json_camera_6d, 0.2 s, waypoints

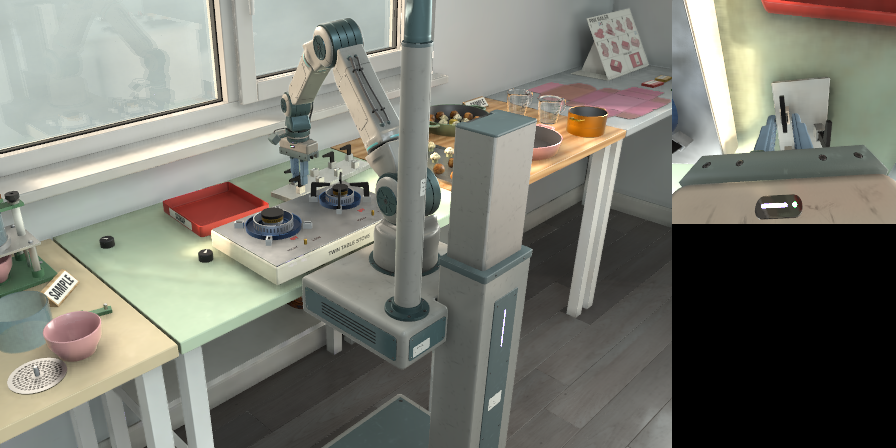R -104 -129 1931, 2 90 44, -76 -27 59, 22. Base. Camera 795, -1 -90 -44
{"arm": {"position": [-0.104, -0.129, 1.931], "rotation": [-0.647, 0.346, -0.679, -0.762, -0.269, 0.589], "gripper": 0.022}, "base": [0.000, 0.000, 0.000]}

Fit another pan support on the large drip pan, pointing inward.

{"arm": {"position": [-0.104, -0.129, 1.931], "rotation": [-0.647, 0.346, -0.679, -0.762, -0.270, 0.589], "gripper": 0.006}, "base": [0.000, 0.000, 0.000]}
